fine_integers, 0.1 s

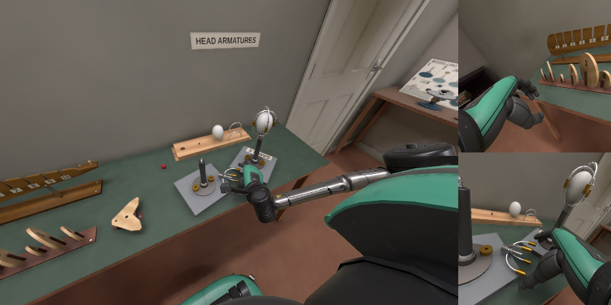R 420 -259 59, 49 5 -87, 70 -62 36, 96, tips 16 -12 123, 24 105 125, 7 106 126, -10 40 66, -21 39 60. L 280 577 102, 40 -3 -92, -67 -69 -27, 35, tips 15 -22 124, 24 -72 125, 6 -72 126, -10 -40 66, -22 -39 60. Base. Head -27 38. Camera 128 -39 547, 62 -36 -69, -45 -89 5
41975,-25929,5860,25784,12758,7147,9600,1563,-1199,12307,2381,10498,12458,651,10641,12557,-979,4008,6614,-2092,3919,5957,28023,57706,10183,-27130,11693,-5781,3467,1544,-2197,12390,2395,-7161,12537,612,-7166,12558,-1003,-4001,6584,-2154,-3894,5970,0,0,0,-4726,6638

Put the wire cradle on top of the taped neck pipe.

42574,-26052,4820,25819,12742,7258,8569,1458,-310,12469,2381,9476,12566,651,9623,12556,-985,4007,6625,-2034,3920,5971,28027,57701,10184,-27130,11694,-5781,3454,1537,-2162,12402,2399,-7167,12535,609,-7163,12561,-994,-4006,6575,-2100,-3894,5917,3,-7,0,-4720,6637
